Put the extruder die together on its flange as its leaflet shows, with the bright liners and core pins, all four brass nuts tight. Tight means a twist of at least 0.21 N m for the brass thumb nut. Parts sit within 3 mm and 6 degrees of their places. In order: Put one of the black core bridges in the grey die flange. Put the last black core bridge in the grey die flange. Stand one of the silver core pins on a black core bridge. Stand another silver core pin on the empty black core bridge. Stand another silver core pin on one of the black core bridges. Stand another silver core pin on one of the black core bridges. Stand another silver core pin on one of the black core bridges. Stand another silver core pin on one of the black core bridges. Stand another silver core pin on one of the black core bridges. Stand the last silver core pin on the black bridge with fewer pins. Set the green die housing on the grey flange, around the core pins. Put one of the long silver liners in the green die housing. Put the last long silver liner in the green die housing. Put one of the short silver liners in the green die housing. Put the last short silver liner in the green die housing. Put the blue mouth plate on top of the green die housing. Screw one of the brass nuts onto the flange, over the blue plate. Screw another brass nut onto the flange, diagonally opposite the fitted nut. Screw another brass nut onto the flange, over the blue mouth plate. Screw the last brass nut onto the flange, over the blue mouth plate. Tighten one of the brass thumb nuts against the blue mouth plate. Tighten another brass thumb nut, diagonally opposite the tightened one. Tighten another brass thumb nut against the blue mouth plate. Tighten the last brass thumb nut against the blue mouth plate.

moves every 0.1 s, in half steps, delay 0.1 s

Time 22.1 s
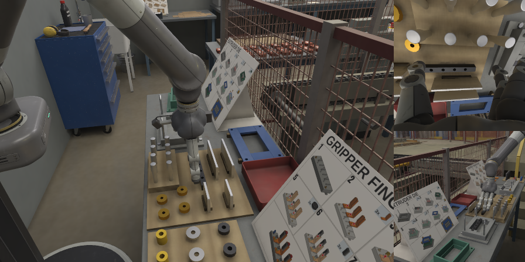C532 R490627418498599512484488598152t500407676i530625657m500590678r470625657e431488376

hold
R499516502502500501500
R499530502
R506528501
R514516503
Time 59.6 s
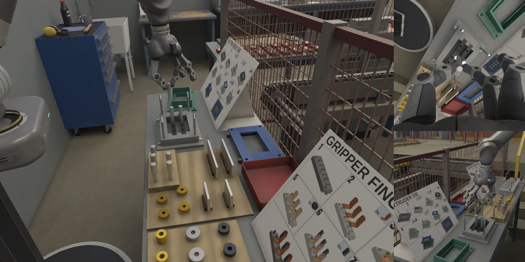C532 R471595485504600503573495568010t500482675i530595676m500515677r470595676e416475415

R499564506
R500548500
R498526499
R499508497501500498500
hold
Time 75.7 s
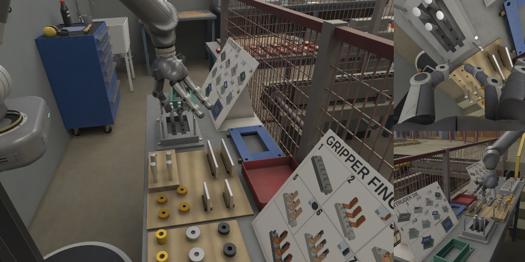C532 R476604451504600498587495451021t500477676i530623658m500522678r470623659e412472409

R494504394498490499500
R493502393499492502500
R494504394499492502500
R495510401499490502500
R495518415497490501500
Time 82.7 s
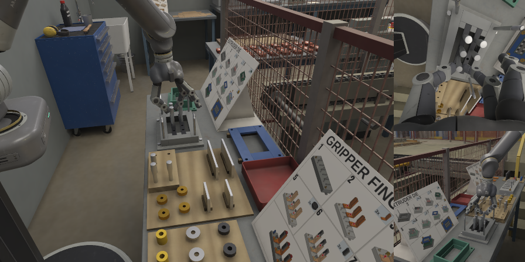C532 R473613472504600503592495539010t500482675i530594676m500515677r470595676e422479412

R502516501
R499510502
hold
hold
hold
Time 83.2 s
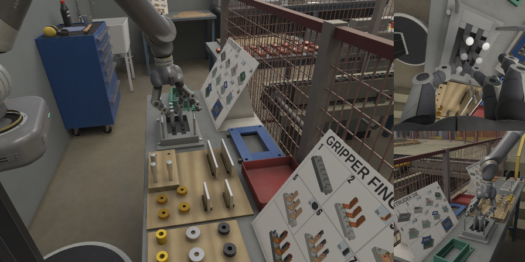C532 R473616472504600503592495539010t500482675i530594676m500515677r470595676e424480413

Rt500508497m500487495
R500500500t500503499m500496498
Rt500499500m500501500
Rt500498500m500502500
Rt500497500m500502500
hold
Ri500502499m500501500r500502499
Rt500499500i500513494m500502500r500514493
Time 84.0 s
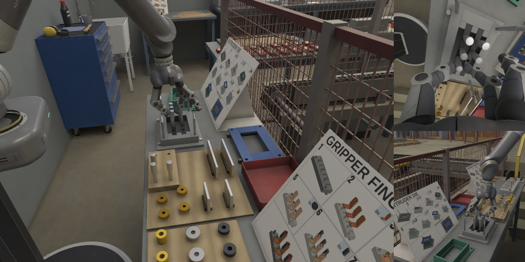C532 R473616472505600503592495539017t500478675i530595676m500519678r470595676e424480413

Rt500499500i500517491r500519489
Ri500520488m500502500r500521486
Rt500499501i500517488r500515489
Ri500512491r500511491
Ri500507494r500507495
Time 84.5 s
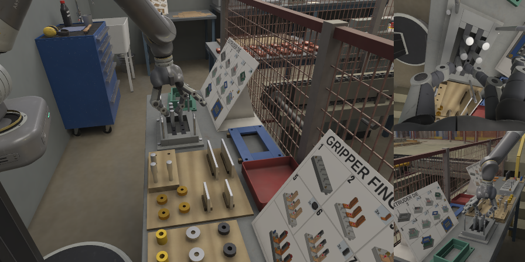C532 R473616472505600503592495539020t500477676i530619662m500521678r470619661e424480413

R500496500t500499500i500504497
R501474498
R500452496
R496440477
R493444455
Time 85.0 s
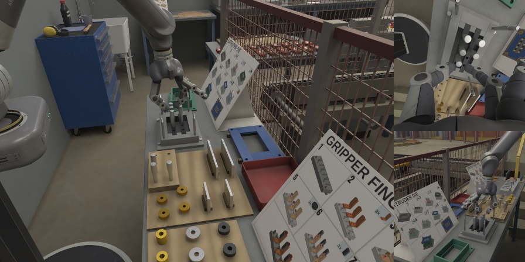C532 R472608472505600503592494539021t500476676i530625657m500521678r470624657e421477412

R490464428499492502500r500500499
R487486408499486502500
R486502401500486500500r500501499
R486510401500488500500e469486458
R485514398499488502500
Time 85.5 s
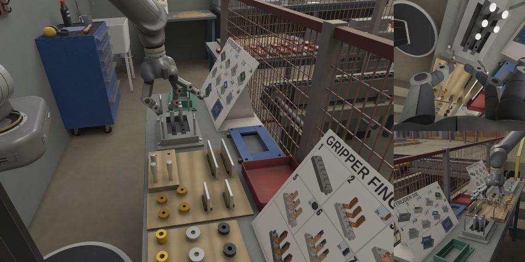C532 R469603449505600503588494548022t500476676i530625657m500521678r470625656e408469401

R485516398499488502500
R484514400497490501500
R484514400497490501500
R486514401498488499500
R487516408500490500500
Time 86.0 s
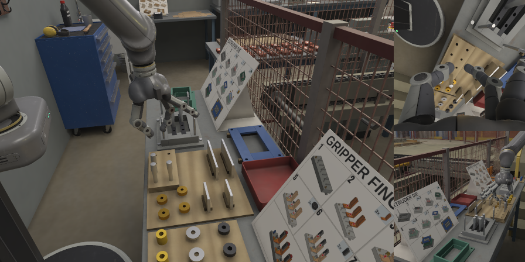C532 R465607422504600503582494557022t500476676i530625657m500521678r470625657e400466392

R489522432499494502500
R495526459497496501500
R499518481
hold
hold
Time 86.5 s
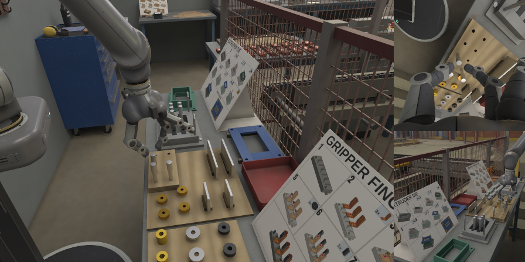C532 R463612408504600503579495561022t500476676i530625657m500521678r470625657e400467387

hold
hold
R500516500
R497532501
R497534501
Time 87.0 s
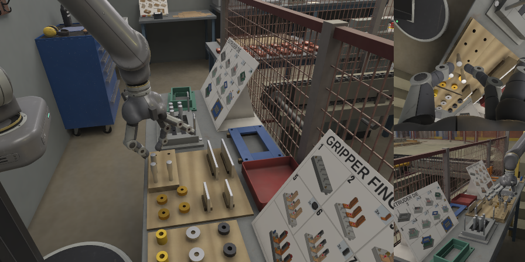C532 R463614408504600503579495561022t500476676i530625657m500521678r470625657e401467387

R500524500
R500512500
hold
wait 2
Rt500505500m500496501
hold
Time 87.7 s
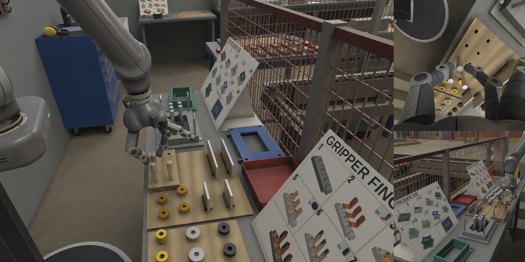C532 R463618408504600503579495561022t500476676i530625657m500521678r470625657e406469386

Rt500505500m500495500
Rt500505500m500494500
Rt500501500m500498499
Rt500505498i500499501m500491497r500497502
Rt500509496i500495504m500485493r500493506
Rt500512494i500492507m500480491r500493506
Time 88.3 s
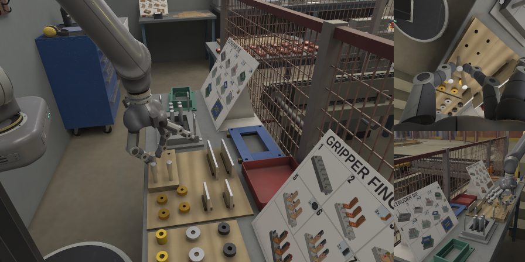C532 R463618408504600503579495561013t500481676i530624657m500517679r470624657e406469386

Rt500512495i500493506r500492506
Ri500492506r500492506
Ri500491506r500492506
Ri500493505r500492505
Ri500492505r500492505
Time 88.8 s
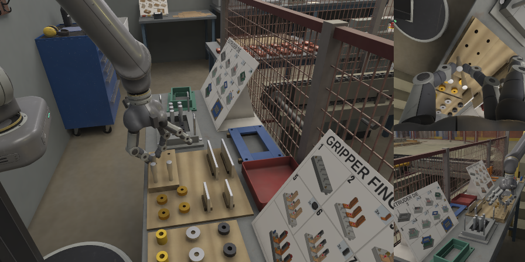C532 R463619408504600503579495561010t500482675i530612667m500516678r470612667e406469386

R500486500i500492505r500492505
R500460500i500494503r500492505
R502442513500498500500i500495502r500492504
R509440537500496500500i500496502
R520456563500494500500i500495503r500496502
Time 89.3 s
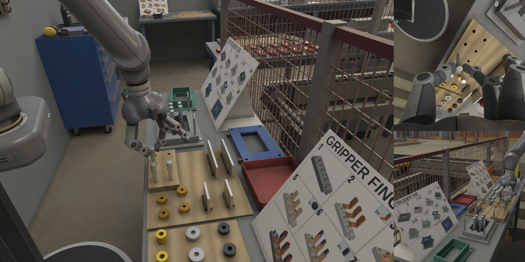C532 R463611409504600503579495562010t500482675i530602673m500516678r470600674e399466388

R526478585502490501500i500494502r500497501
R528492598502486501500i500497501e546516507
R530498603500486500500i500498501e556520510
R530500603500488500500
R527502604500488500500
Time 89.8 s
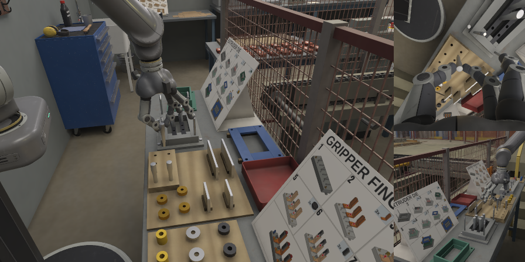C532 R470605432504600503572495569010t500482675i530596676m500516678r470594676e405468393

R528500602501488498500
R530500603503488499500
R529500601503490499500
R527502595501488498500
R521510578501490498500
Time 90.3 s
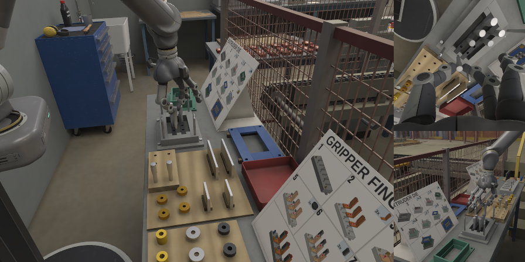C532 R478605461503600504564495576010t500482675i530595676m500516678r470594676e421476402

R513524551
R508524523501498498500
R503512506
hold
hold
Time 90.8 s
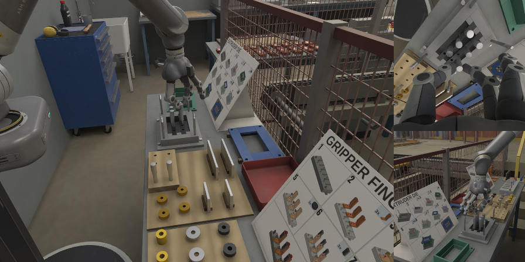C532 R482610473503600504560495580010t500482675i530595676m500516678r470594676e428482409

hold
hold
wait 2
R497502501502500501500
R497504501
R497504501503500499500
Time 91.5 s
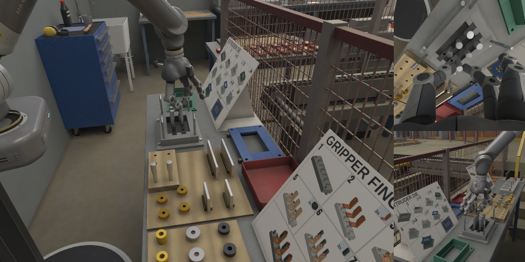C532 R481610473503600505560494580010t500482675i530595676m500516678r470594676e428482409

R500504500
R501506498
R501508498
R500512500
R500514500
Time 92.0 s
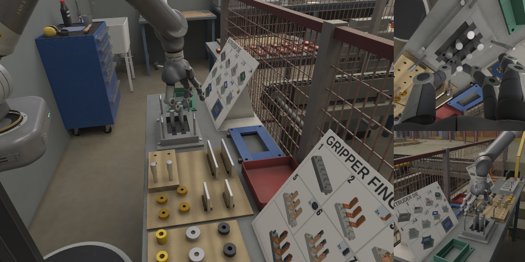C532 R481612473504600506560493580010t500482675i530595676m500516678r470594676e429483408

R500516500
R498516499
R498510499
hold
hold
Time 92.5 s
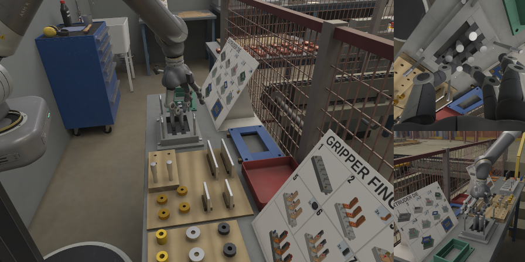C532 R481616473504600506560493580010t500482675i530595676m500516678r470594676e431484409

R500500500t500509497m500485495
Rt500503499m500495498
Rt500499500m500501500
Rt500498500m500502500
Rt500497500m500503500
Rt500497500
hold
Rt500498500i500513493m500502500r500514493
Ri500520488r500520489
Rt500499500i500522486r500520488
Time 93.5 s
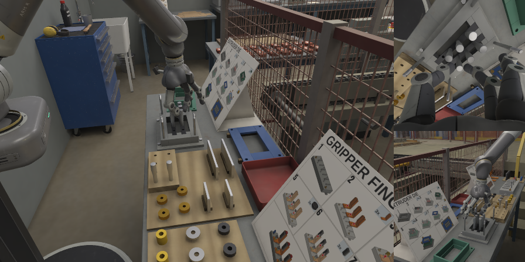C532 R481616473504600506560493580019t500478676i530598675m500520678r470598675e431484409

Rt500499500i500515489r500516489
Ri500510492r500511491
Ri500506495r500507494
hold
Ri500502498
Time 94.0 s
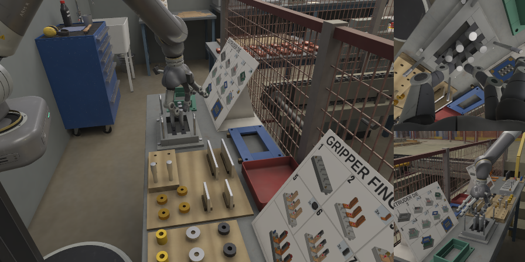C532 R481616473504600506560493580021t500477676i530622659m500521678r470621661e431484409

R500496500r500505496
R500478500
R500458496r500503497
R499456477499502502500
R497468455499504502500
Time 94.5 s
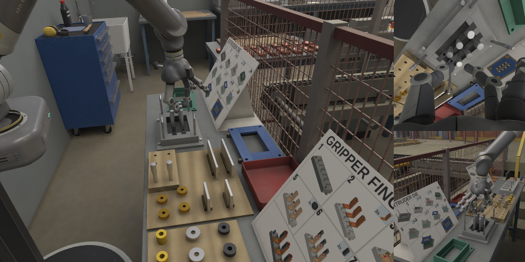C532 R481610472504600506560493580021t500477676i530624657m500521678r470624657e428482408

R496486429500508500500e473478458
R493498409500510500500
R493502400499510502500
R493502400499510502500
R492504402499510502500
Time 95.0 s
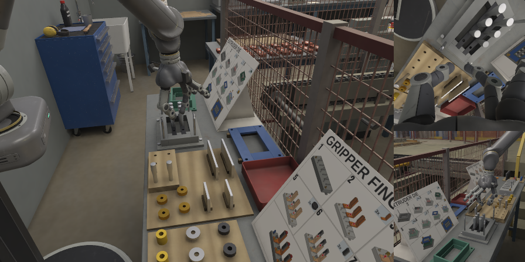C532 R480607450504600505566494575021t500477676i530624657m500521678r470625657e420476398

R493504400499510502500
R493504400499510502500
R492504402497510501500
R492502402498510499500
R492502402500510500500
